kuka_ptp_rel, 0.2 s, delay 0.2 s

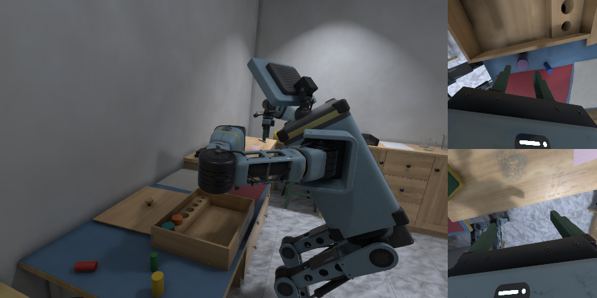R joints -54 90 112 123 104 -110 35, 357 -446 190, 0 0 -100, 0 -100 0, 110. L joints 121 46 -80 133 94 -97 152, 382 166 96, 0 0 -100, 90 -43 0, 47. Torso joints 298. Base. Camera 141 978 462, 32 -91 -25, -94 -34 5

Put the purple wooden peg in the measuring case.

L: PTP_REL {A1 -1.36, A2 0.06, A3 -0.89, A4 0.16, A5 -1.95, A6 0.74, A7 -0.08}
